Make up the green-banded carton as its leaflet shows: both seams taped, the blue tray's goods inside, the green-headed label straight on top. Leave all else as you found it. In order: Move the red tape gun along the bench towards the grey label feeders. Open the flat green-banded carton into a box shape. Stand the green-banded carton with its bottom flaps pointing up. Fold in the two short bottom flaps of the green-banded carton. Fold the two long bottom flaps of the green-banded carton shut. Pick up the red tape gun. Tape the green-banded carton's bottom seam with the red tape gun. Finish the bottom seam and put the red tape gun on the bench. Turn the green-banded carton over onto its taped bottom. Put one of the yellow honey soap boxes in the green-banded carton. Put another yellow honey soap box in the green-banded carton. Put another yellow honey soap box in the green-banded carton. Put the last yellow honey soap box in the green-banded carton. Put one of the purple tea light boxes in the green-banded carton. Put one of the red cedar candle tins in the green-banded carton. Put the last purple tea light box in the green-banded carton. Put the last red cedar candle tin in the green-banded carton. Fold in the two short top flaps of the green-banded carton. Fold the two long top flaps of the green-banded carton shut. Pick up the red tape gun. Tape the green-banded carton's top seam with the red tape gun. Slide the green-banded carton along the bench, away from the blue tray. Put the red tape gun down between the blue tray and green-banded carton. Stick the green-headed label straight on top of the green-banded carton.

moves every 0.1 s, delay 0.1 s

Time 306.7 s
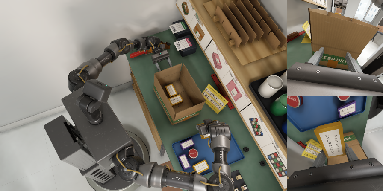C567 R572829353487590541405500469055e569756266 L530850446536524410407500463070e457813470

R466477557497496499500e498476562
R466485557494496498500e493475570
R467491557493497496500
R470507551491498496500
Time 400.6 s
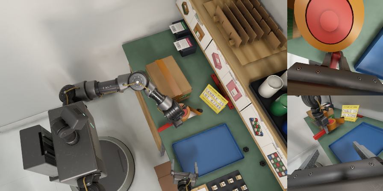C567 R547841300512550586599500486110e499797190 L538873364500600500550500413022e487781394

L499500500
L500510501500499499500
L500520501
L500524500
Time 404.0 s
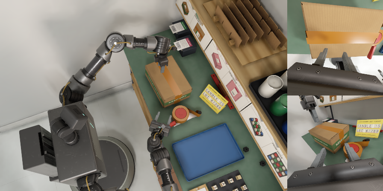C567 R520840377535531588593498464060e528810253 L519838452500599486522486403048e458760441

R476499563505506499500e492519573 L488514564504503495500e493519518
R476498563506506499500e486518571 L489515564505502495500e496522516
R476499563506505498500e481516570 L489516565506502494500e497524516
R476499563505505498500e477512569 L490516565507502494500e500527513
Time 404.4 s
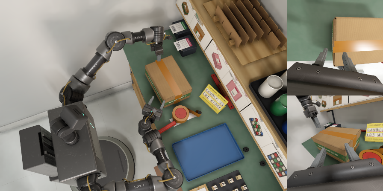C567 R512839401542524588590500457060e524816280 L515844477507599491518490402048e456768448

R476498563505505498500e472508568 L491516565508502493500e501528511
R477498559505505498500e470504563 L493515561509501493500e503529508
R484499539e478500542 L495510542
R493499518e489500519 L498504519
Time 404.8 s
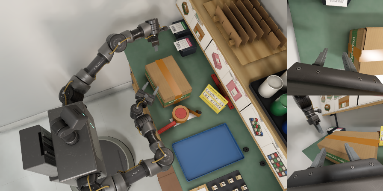C567 R505839420547519586588500453060e515819303 L513849496514599499516497401048e457778451

hold
R502499497501500500500
hold
L500500501
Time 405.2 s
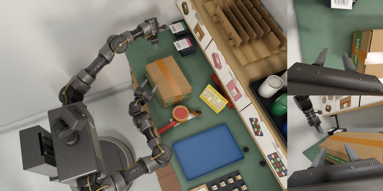C567 R505839420547519586588500452060e514818304 L513849497514599500516498401048e458779451

hold
hold
hold
hold
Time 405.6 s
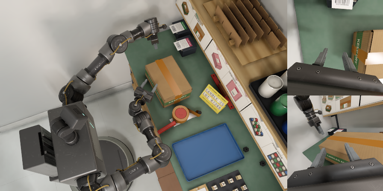C567 R505839420547519586588500452060e514818304 L514849497514599500516498401048e458779451

R501500500 L501500499
hold
hold
hold
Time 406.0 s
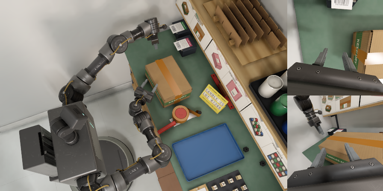C567 R506839420547519586588500452060e514818304 L514849497514599500516498401048e458779451

hold
hold
B504500497
B514500488
B525500479
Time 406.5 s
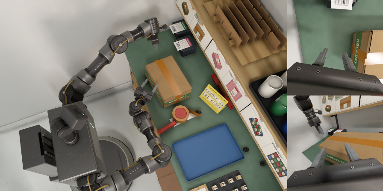C567 R507838420547518586588500452060e516818303 L515849496514599500516498401048e462779451

B526500479
B516500487
hold
hold
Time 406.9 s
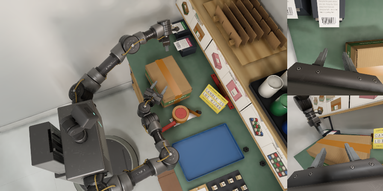C567 R522840417551519584585501448060e523818300 L534850493513599499511498401048e474779450

hold
hold
hold
hold
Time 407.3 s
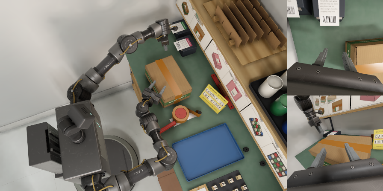C567 R519838417551518584585500448060e522818300 L531848492514599499511498401048e474779450

hold
hold
hold
hold
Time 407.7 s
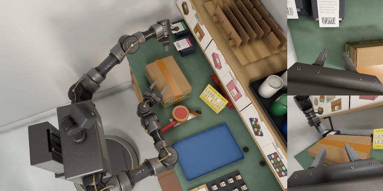C567 R520838417551518584585500448060e522818300 L532849493514599499511498401048e474779450

hold
L494500510501500496482
L488499519503500493500
L484498526504500490500e458499533
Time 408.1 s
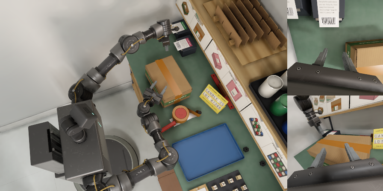C567 R520839417551519584585500448060e522818300 L530849496518598501511499401034e468778454

L486499525504500491500
L491499517502500493500
L497499507501500497500
hold
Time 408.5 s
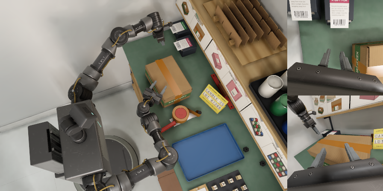C567 R520839417551519584585500448060e522818300 L527849503527596503511500401030e458778462

hold
hold
hold
hold
